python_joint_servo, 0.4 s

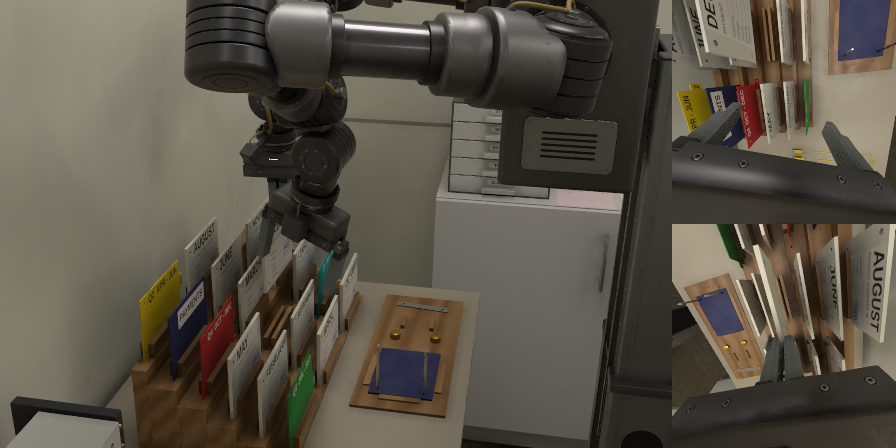R joints 98 2 -115 91 -64 9 -90, 500 -31 279, -3 2 -100, 100 -2 -3, 4. L joints 100 27 -123 133 -55 -29 79, 420 160 275, 25 -17 -95, -91 29 -29, 110. Torso joints 932. Base. Camera 101 1290 830, 21 -90 -38, -98 -22 0
right.servo_j([1.708, 0.035, -2.008, 1.586, -1.120, 0.159, -1.573])
right.gripper.move(0.004)
left.servo_j([1.740, 0.464, -2.149, 2.324, -0.952, -0.498, 1.386])
left.gripper.move(0.110)
torso.move(0.932)
base.move(0.000, 0.000, 0.000)

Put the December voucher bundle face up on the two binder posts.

right.servo_j([1.675, 0.123, -1.933, 1.533, -1.128, 0.331, -1.483])
right.gripper.move(0.000)
left.servo_j([1.720, 0.460, -2.108, 2.351, -0.902, -0.616, 1.222])
